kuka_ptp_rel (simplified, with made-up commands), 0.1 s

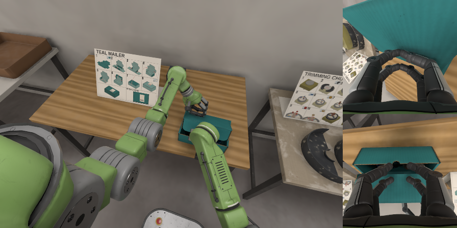R joints -34 -24 59 74 16 -101 -28, 498 4 903, 48 1 -88, -2 100 0, 30, tips 18 -23 147, 18 23 146, -18 23 147, -18 -23 146. L joints -2 33 20 44 73 -115 -45, 638 30 915, 1 -58 -82, -3 82 -58, 0, tips 18 6 141, 18 -4 143, -18 -5 142, -18 5 142. Torso joints 749. Base. Camera 103 24 1587, 57 19 -80, 31 -95 0

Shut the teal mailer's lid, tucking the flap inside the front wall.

R: PTP_REL {A1 -0.25, A2 -0.11, A3 -0.80, A4 0.12, A5 -1.22, A6 1.65, A7 -0.25}
L: PTP_REL {A1 -0.04, A2 -0.44, A3 0.12, A4 0.31, A5 -0.03, A6 0.06, A7 -0.01}
L: SET_thumb({thumb_x 0.4, thumb_y 6.9, thumb_z 4.4})
L: SET_index({index_x 0.0, index_y -8.0, index_z 8.0})
L: SET_middle({middle_x 0.0, middle_y -8.0, middle_z 7.7})
L: SET_ring({ring_x 0.0, ring_y 8.2, ring_z 7.7})
